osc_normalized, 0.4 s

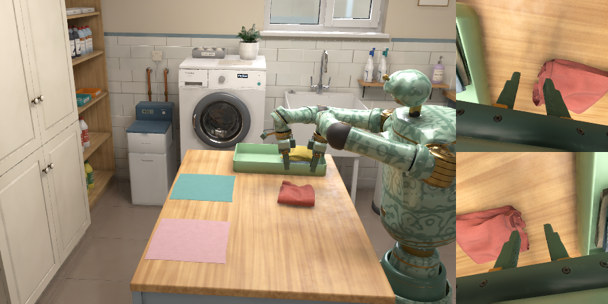R 526 -162 93, -17 2 -99, -9 -100 0, 38. L 419 -149 93, 17 -2 -98, 10 100 -1, 38. Base. Camera 668 1492 778, 6 -93 -36, -100 -7 1

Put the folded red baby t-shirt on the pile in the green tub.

[0.004, 0.027, 0.039, 0.000, 0.000, 0.000, 0.30, 0.000, 0.027, 0.034, 0.000, 0.000, 0.000, 0.32, 0.000, 0.000, 0.000]
